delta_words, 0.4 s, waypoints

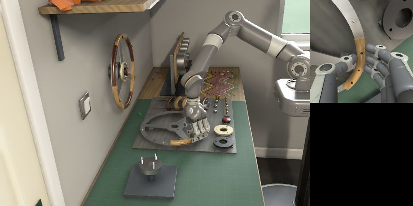R 149 828 1350, 4 100 -7, 55 -8 -83, 19, tips 0 -21 175, 30 19 178, 0 20 178, -30 17 178. Base. Camera 879, -2 43 90, 100 6 0

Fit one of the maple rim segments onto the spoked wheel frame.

R down 2 tipaway 0 close 15t500508497i500495498m500496498r500495498 B500500500
